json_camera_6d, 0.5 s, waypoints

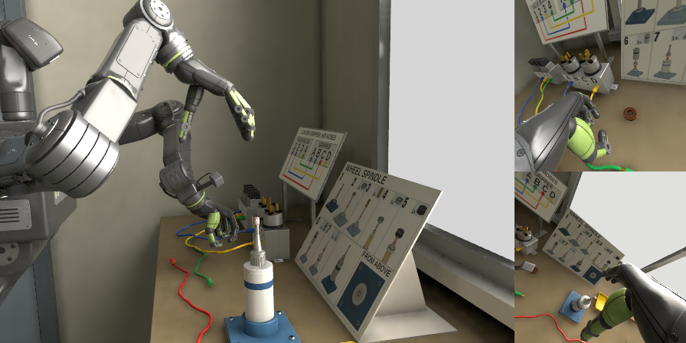R -77 -66 784, 3 99 15, 98 -6 19, 96, tips 15 -12 123, 21 106 124, 4 106 125, -13 107 122, -28 104 102. L -79 189 1087, 21 98 -2, -55 10 -83, 13, tips 17 -27 107, 17 -66 108, 7 -43 74, -10 -40 66, -21 -39 59. Base. Camera 418, -3 -99 -15
{"right": {"position": [-0.077, -0.066, 0.784], "rotation": [-0.196, -0.142, 0.970, 0.980, -0.056, 0.190], "gripper": 0.096, "thumb": [0.015, -0.012, 0.123], "index": [0.021, 0.106, 0.124], "middle": [0.004, 0.106, 0.125], "ring": [-0.013, 0.107, 0.122], "little": [-0.028, 0.104, 0.102]}, "left": {"position": [-0.079, 0.189, 1.087], "rotation": [0.811, -0.180, -0.557, -0.548, 0.102, -0.830], "gripper": 0.013, "thumb": [0.017, -0.027, 0.107], "index": [0.017, -0.066, 0.108], "middle": [0.007, -0.043, 0.074], "ring": [-0.010, -0.040, 0.066], "little": [-0.021, -0.039, 0.059]}, "base": [0.000, 0.000, 0.000]}

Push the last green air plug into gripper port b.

{"right": {"position": [-0.077, -0.066, 0.784], "rotation": [-0.196, -0.142, 0.970, 0.980, -0.055, 0.190], "gripper": 0.096, "thumb": [0.015, -0.012, 0.123], "index": [0.021, 0.106, 0.124], "middle": [0.004, 0.106, 0.125], "ring": [-0.013, 0.107, 0.122], "little": [-0.028, 0.104, 0.102]}, "left": {"position": [-0.111, 0.213, 1.034], "rotation": [0.497, -0.132, -0.858, -0.855, 0.095, -0.510], "gripper": 0.013, "thumb": [0.017, -0.028, 0.106], "index": [0.017, -0.066, 0.108], "middle": [0.007, -0.044, 0.074], "ring": [-0.010, -0.041, 0.066], "little": [-0.021, -0.039, 0.059]}, "base": [0.000, 0.000, 0.000]}
